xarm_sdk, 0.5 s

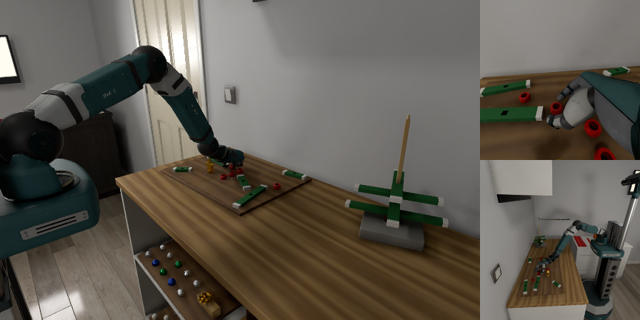R 734 243 850, 28 61 -74, 91 -42 0, 24, tips 15 20 124, 15 74 125, 6 44 74. Base. Camera 26 -726 1322, 57 74 -35, 78 -62 -4
arm.set_servo_cartesian([734.2, 243.2, 850.4, -179.7, -41.9, 65.1])
arm.set_gripper_position(214)
arm.move_thumb(14.8, 19.6, 124.3)
arm.move_index(15.1, 73.9, 125.5)
arm.move_middle(6.4, 43.7, 73.8)
base.move(0.0, 0.0, 0.0)

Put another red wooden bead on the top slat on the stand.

arm.set_servo_cartesian([734.0, 241.8, 845.6, -179.9, -41.9, 65.0])
arm.set_gripper_position(0)
arm.move_thumb(15.0, 27.3, 123.4)
arm.move_index(15.1, 65.8, 124.7)
arm.move_middle(6.4, 43.7, 74.0)
